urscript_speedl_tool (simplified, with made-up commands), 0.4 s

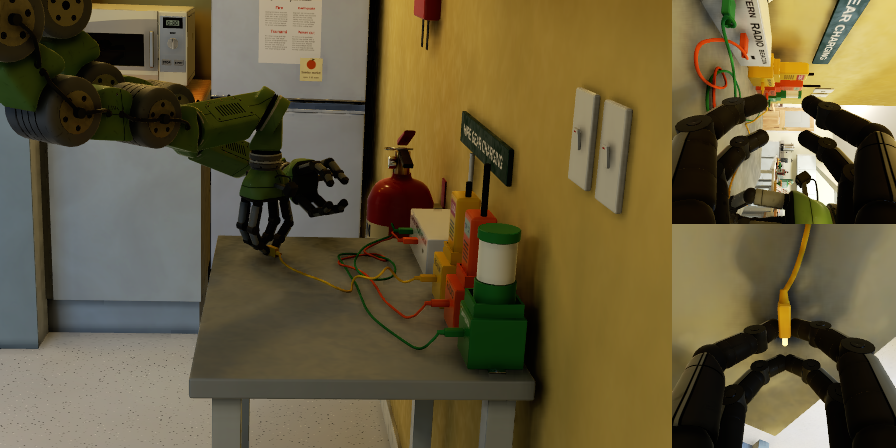R -116 526 1819, 1 100 0, -76 1 -65, 3, tips 19 -8 145, 18 10 146, -18 5 145, -18 -4 145. L 14 443 1918, 62 0 -78, 0 -100 0, 29, tips 18 22 146, 18 -22 146, -18 -22 146, -18 22 147. Base. Camera 552, 1 26 97, 100 -3 0

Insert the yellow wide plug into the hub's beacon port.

right: speedl(in_tool([0.094, -0.049, -0.086, -0.01, -0.01, 0.91]), a=5)
right: rq_move(255)
right: set_thumb([0.000, 0.000, 0.000])
right: set_index([0.000, 0.000, 0.000])
right: set_middle([0.000, 0.000, 0.000])
right: set_ring([0.000, 0.000, 0.000])
left: speedl(in_tool([-0.054, -0.008, -0.037, 0.00, 0.00, 0.00]), a=5)
left: rq_move(198)
left: set_thumb([0.000, 0.000, 0.000])
left: set_index([0.000, 0.000, 0.000])
left: set_middle([0.000, 0.000, 0.000])
left: set_ring([0.000, 0.000, 0.000])
set_base([0.000, 0.000, 0.000])
